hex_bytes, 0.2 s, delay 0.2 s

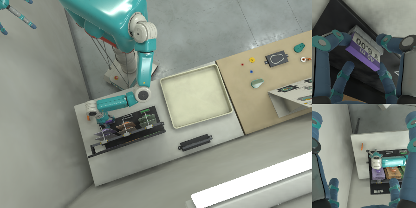R -504 581 410, 0 100 0, 85 0 -53, 126, tips 0 -73 123, 72 0 123, 0 72 123, -72 0 123. L -313 1156 54, 17 94 -30, -29 34 89, 48, tips 0 31 123, 32 0 123, 0 -31 123, -33 0 123. Base. Camera 1201, 0 99 15, 100 0 0

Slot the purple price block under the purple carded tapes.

8008008008008008000008008008008008008008008008008008008007F37F582579582A7EE9DD8008008008008008008008008008118007F8800800800
